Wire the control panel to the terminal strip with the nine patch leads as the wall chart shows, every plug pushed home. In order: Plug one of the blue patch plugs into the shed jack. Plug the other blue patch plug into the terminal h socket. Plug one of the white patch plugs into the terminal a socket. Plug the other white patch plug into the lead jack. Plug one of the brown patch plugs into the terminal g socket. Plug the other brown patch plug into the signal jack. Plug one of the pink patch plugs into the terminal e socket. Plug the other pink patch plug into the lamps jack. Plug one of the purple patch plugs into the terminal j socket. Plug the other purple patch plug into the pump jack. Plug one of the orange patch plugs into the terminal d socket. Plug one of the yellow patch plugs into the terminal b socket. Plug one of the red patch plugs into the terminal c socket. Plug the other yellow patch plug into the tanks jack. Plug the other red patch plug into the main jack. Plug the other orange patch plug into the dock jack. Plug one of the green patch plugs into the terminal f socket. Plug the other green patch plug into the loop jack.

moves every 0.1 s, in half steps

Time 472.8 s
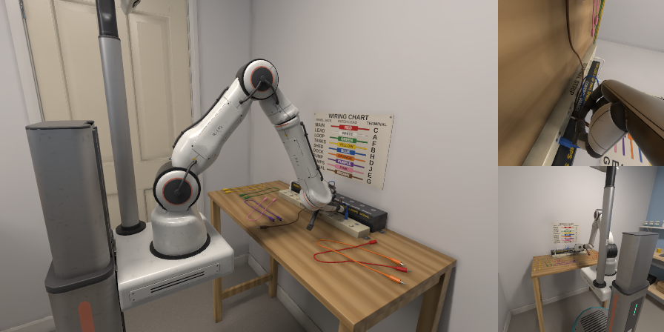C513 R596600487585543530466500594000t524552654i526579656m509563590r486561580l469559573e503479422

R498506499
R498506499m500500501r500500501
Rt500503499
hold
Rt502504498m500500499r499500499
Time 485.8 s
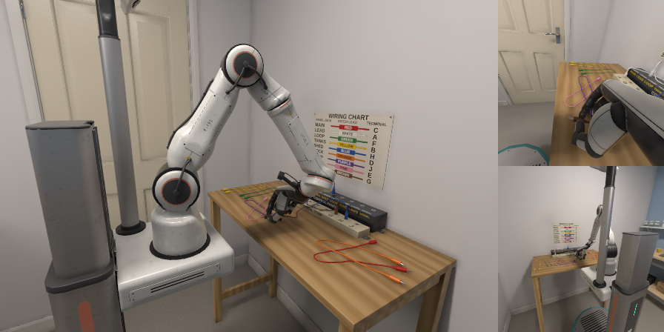C513 R521602467456590503495494600000t525552654i526580656m509564589r486559580l469559572e493471418

R588436501523500458500t500504498i501496498
R601446502523496453500t500505498i501495498
R601452502523494451500t500506498i501494497r499501500
R601456502521494450500i501493497
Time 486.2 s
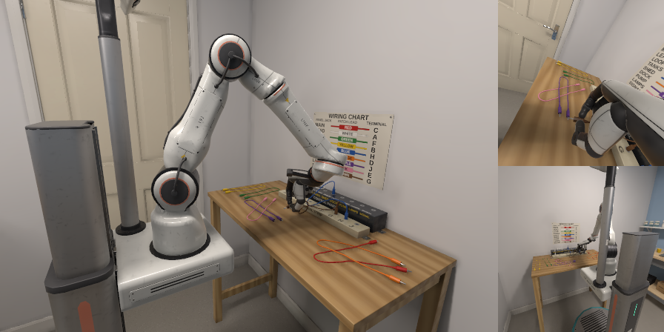C513 R545591469489598519487480597000t525552654i526580656m509564589r486560580l469559572e485467413

R602458501520492447500t500508497i501493496
R602464501517492445500i501493496r500501499
R604468502515492444500t501509496i501492496
R606470503511490446500
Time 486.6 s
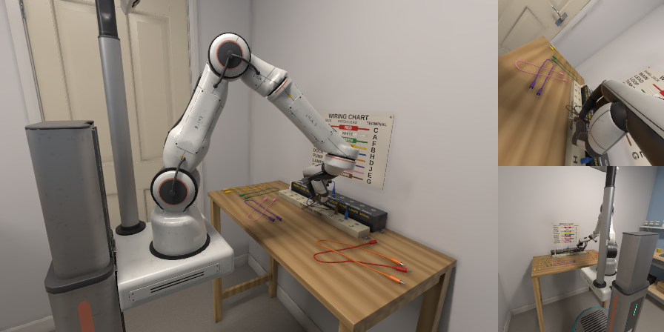C513 R570583470526591531471477593000t525552655i526579656m509564589r486561579l469559572e485467411

R608474502510490445500
R608478502509492447500
R608482502505494449500
R612486504503494453500
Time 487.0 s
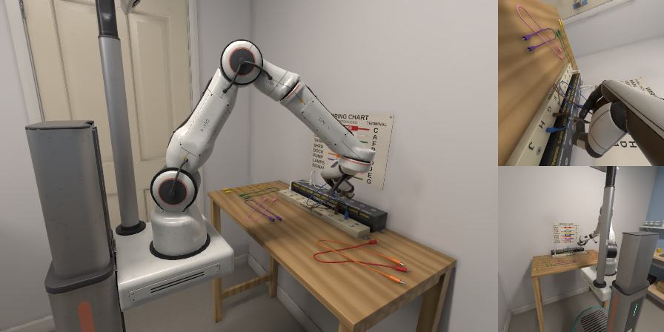C513 R595577471555574538458486589000t525552655i526579656m509564589r486561579l469559572e493471411

R612490504502496454500
R614494505500498458500
R605498507500498465500
R586512512501498475500
